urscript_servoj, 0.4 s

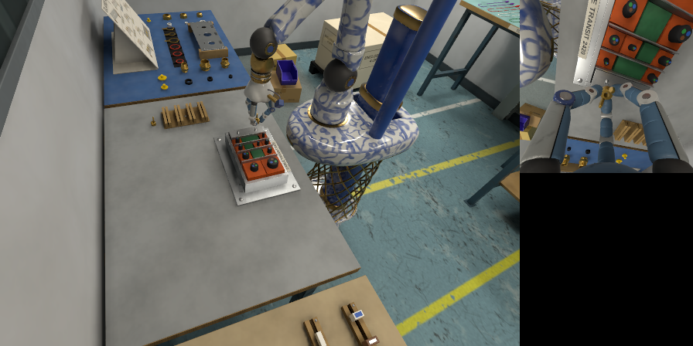R joints -12 1 -4 129 0 50 18, 373 43 116, 2 0 -100, 99 -17 2, 12, tips 0 -14 146, 14 8 146, -10 6 145. Torso joints 529. Base. Camera 641 720 705, -26 -59 -77, -94 33 7
servoj([-0.2172, 0.0094, -0.0739, 2.2520, -0.0077, 0.8657, 0.3194])
rq_move(233)
set_thumb([0.000, -0.014, 0.146])
set_index([0.014, 0.008, 0.146])
set_middle([-0.010, 0.006, 0.145])
set_torso([0.529])
set_base([0.000, 0.000, 0.0000])

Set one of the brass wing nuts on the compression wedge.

servoj([-0.2200, 0.0233, -0.0713, 2.2575, -0.0195, 0.8522, 0.3361])
rq_move(255)
set_thumb([0.000, -0.003, 0.140])
set_index([0.002, -0.004, 0.139])
set_middle([-0.004, 0.001, 0.141])
set_base([0.000, 0.000, -0.0002])
